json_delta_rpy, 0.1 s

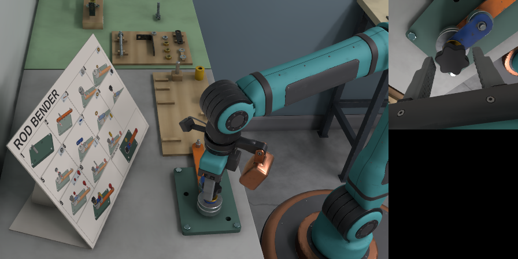R 496 271 95, 0 0 -100, -25 -97 0, 53. Camera 517 1015 899, 4 -75 -66, -99 -12 9

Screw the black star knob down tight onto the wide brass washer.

{}
